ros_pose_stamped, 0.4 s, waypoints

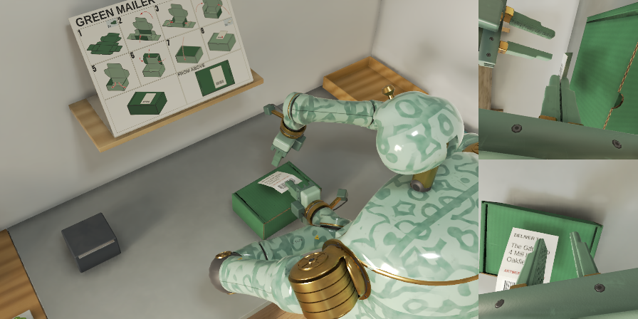R 570 -69 913, 22 12 -97, 42 -91 -1, 32. L 473 -30 902, 97 -16 -19, -19 1 -98, 0. Base. Camera -250 655 1982, 58 -41 -70, -59 -80 -2
right_pose: {position: {x: 0.5699, y: -0.0694, z: 0.9127}, orientation: {x: -0.969, y: -0.213, z: -0.123, w: 0.033}}
right_gripper: {position: 0.0316}
left_pose: {position: {x: 0.4730, y: -0.0305, z: 0.9019}, orientation: {x: -0.506, y: 0.580, z: -0.490, w: 0.408}}
left_gripper: {position: 0.0000}
base: {forward: 0.0000, left: 0.0000, turn_left: 0.000}

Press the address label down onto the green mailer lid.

right_pose: {position: {x: 0.5699, y: -0.0690, z: 0.9128}, orientation: {x: -0.969, y: -0.213, z: -0.123, w: 0.033}}
left_pose: {position: {x: 0.4776, y: -0.0440, z: 0.8994}, orientation: {x: -0.511, y: 0.582, z: -0.487, w: 0.404}}
base: {forward: 0.0002, left: 0.0001, turn_left: 0.000}
